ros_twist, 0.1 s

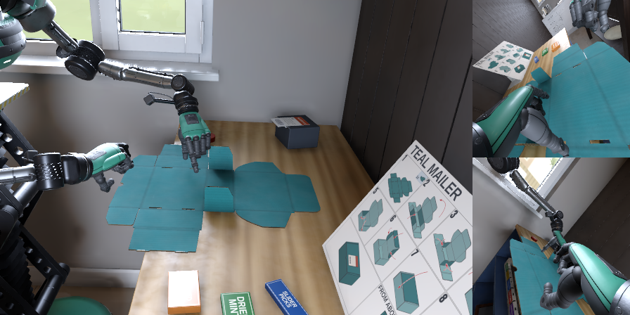R 323 -19 919, 32 50 -80, 43 68 59, 27, tips 16 18 107, 16 76 107, 6 43 74, -10 40 66, -22 39 60. L 481 130 884, 7 -11 -99, -33 94 -13, 72, tips 15 12 123, 15 -105 124, 6 -44 74, -10 -40 66, -21 -39 60. Base. Camera 563 -953 1419, 4 90 -43, 100 -2 5

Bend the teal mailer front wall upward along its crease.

right_twist: {linear: {x: -0.060, y: 0.005, z: -0.041}, angular: {x: 0.34, y: -0.29, z: -0.12}}
right_gripper: {position: 0.028}
right_thumb: {thumb_x: 0.000, thumb_y: 0.000, thumb_z: 0.000}
right_index: {index_x: 0.000, index_y: 0.000, index_z: 0.000}
right_middle: {middle_x: 0.000, middle_y: 0.000, middle_z: 0.000}
right_ring: {ring_x: 0.000, ring_y: 0.000, ring_z: 0.000}
right_little: {little_x: 0.000, little_y: 0.000, little_z: 0.000}
left_twist: {linear: {x: 0.011, y: -0.060, z: -0.039}, angular: {x: 0.20, y: 0.06, z: -0.19}}
left_gripper: {position: 0.071}
left_thumb: {thumb_x: 0.000, thumb_y: 0.000, thumb_z: 0.000}
left_index: {index_x: 0.000, index_y: 0.000, index_z: 0.000}
left_middle: {middle_x: 0.000, middle_y: 0.000, middle_z: 0.000}
left_ring: {ring_x: 0.000, ring_y: 0.000, ring_z: 0.000}
left_little: {little_x: 0.000, little_y: 0.000, little_z: 0.000}
cmd_vel: {linear: {x: 0.000, y: 0.000}, angular: {z: 0.00}}
